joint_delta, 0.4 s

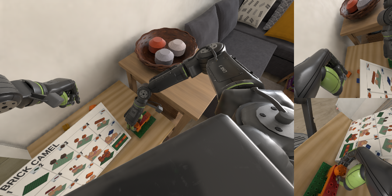R joints 73 37 -116 102 105 -36 -64, 308 -72 788, -3 -2 -100, -38 92 -1, 24, tips 15 26 123, 24 65 125, 7 64 125, -10 43 56, -22 41 51. L joints 65 50 -59 131 62 -80 39, 403 111 1041, 0 0 -100, -81 58 0, 0, tips 21 -44 81, 17 -47 124, 6 -44 75, -10 -40 66, -22 -38 60. Torso joints 469. Base. Head -26 58. Camera 81 -30 1424, 48 -23 -85, -44 -90 0

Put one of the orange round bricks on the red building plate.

R488501505489509498480485t501513497i499494498m499495498r500499500l500500500 L501499501499502499499500t500500499i499499501m500500500r500500500l500500500 B500500500
